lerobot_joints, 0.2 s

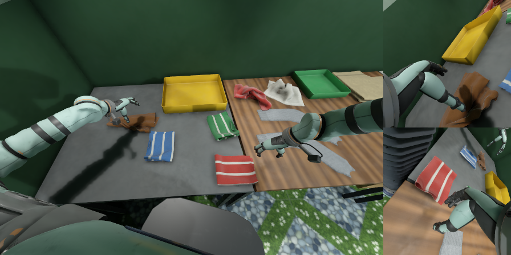R joints 111 52 -144 105 -23 20 88, 422 -209 854, 0 -24 -97, 2 97 -24, 53, tips 13 7 104, 18 72 106, 3 72 105. L joints 3 72 -9 110 61 -44 39, 475 410 897, 22 -5 -97, -97 10 -23, 81, tips 13 8 104, 18 -88 105, 3 -88 105. Torso joints 265. Base. Head 14 49. Camera 120 20 1382, 56 16 -81, 25 -97 -2
{"right_j1.pos": 111.4, "right_j2.pos": 52.0, "right_j3.pos": -143.9, "right_j4.pos": 105.2, "right_j5.pos": -23.3, "right_j6.pos": 19.6, "right_j7.pos": 88.1, "right_grip.pos": 66, "right_thumb_x.pos": 12.5, "right_thumb_y.pos": 6.6, "right_thumb_z.pos": 104.3, "right_index_x.pos": 17.7, "right_index_y.pos": 71.9, "right_index_z.pos": 105.5, "right_middle_x.pos": 3.2, "right_middle_y.pos": 72.1, "right_middle_z.pos": 105.1, "left_j1.pos": 2.8, "left_j2.pos": 71.8, "left_j3.pos": -8.6, "left_j4.pos": 110.1, "left_j5.pos": 61.1, "left_j6.pos": -44.0, "left_j7.pos": 38.8, "left_grip.pos": 100, "left_thumb_x.pos": 12.7, "left_thumb_y.pos": 7.8, "left_thumb_z.pos": 104.0, "left_index_x.pos": 18.2, "left_index_y.pos": -88.1, "left_index_z.pos": 104.6, "left_middle_x.pos": 3.4, "left_middle_y.pos": -87.7, "left_middle_z.pos": 105.5, "t1.pos": 264.5, "forward.pos": 0.0, "left.pos": 0.0, "turn_left.pos": 0.0, "pan.pos": 14.3, "tilt.pos": 48.6}

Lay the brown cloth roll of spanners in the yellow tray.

{"right_j1.pos": 111.4, "right_j2.pos": 52.0, "right_j3.pos": -143.9, "right_j4.pos": 105.2, "right_j5.pos": -23.3, "right_j6.pos": 19.6, "right_j7.pos": 88.1, "right_grip.pos": 66, "right_thumb_x.pos": 12.6, "right_thumb_y.pos": 6.5, "right_thumb_z.pos": 104.3, "right_index_x.pos": 17.7, "right_index_y.pos": 72.4, "right_index_z.pos": 105.4, "right_middle_x.pos": 3.3, "right_middle_y.pos": 72.3, "right_middle_z.pos": 105.2, "left_j1.pos": 5.5, "left_j2.pos": 69.4, "left_j3.pos": -9.9, "left_j4.pos": 107.9, "left_j5.pos": 58.6, "left_j6.pos": -52.3, "left_j7.pos": 47.5, "left_grip.pos": 100, "left_thumb_x.pos": 12.3, "left_thumb_y.pos": 10.5, "left_thumb_z.pos": 103.7, "left_index_x.pos": 18.1, "left_index_y.pos": -88.3, "left_index_z.pos": 105.0, "left_middle_x.pos": 3.5, "left_middle_y.pos": -89.9, "left_middle_z.pos": 105.3, "t1.pos": 264.5, "forward.pos": 0.1, "left.pos": 0.0, "turn_left.pos": 0.0, "pan.pos": 14.2, "tilt.pos": 48.6}
